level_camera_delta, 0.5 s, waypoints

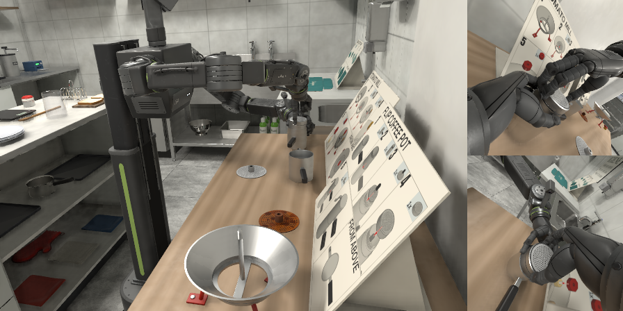R 208 353 1184, 0 100 -2, 38 2 92, 58, tips 12 4 105, 20 74 105, 5 76 105, -8 34 55, -18 33 50. L 209 378 1188, -40 8 -91, -92 -7 39, 59, tips 14 -6 105, 18 -76 106, 4 -79 105, -11 -80 102, -23 -78 91. Base. Camera 461, -2 38 93, 100 6 0

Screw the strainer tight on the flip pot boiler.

R499500500501633498483t503538492i498477497m499479496r500500496l501500497 L500500500500500500485t500464492i500515500m500511499r501505500l501502501 B500500500
